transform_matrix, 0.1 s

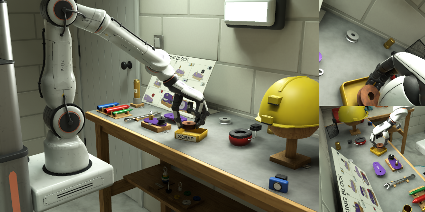R 549 -119 62, -1 -1 -100, 87 -50 -1, 46, tips 21 32 176, 34 99 178, 9 99 177, -14 61 79, -31 60 72. Base. Camera -511 -1127 533, 64 72 -26, 74 -67 -1
matrix: 0.500 0.866 -0.011 0.549 0.866 -0.500 -0.005 -0.119 -0.010 -0.007 -1.000 0.062; gripper: 0.046; thumb: 0.021 0.032 0.176; index: 0.034 0.099 0.178; middle: 0.009 0.099 0.177; ring: -0.014 0.061 0.079; little: -0.031 0.060 0.072
base: 0.000 0.000 0.000

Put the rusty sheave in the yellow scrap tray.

matrix: 0.500 0.866 -0.006 0.551 0.866 -0.500 -0.005 -0.115 -0.007 -0.003 -1.000 0.038; gripper: 0.031; thumb: 0.023 0.049 0.172; index: 0.032 0.090 0.176; middle: 0.009 0.092 0.175; little: -0.031 0.060 0.073
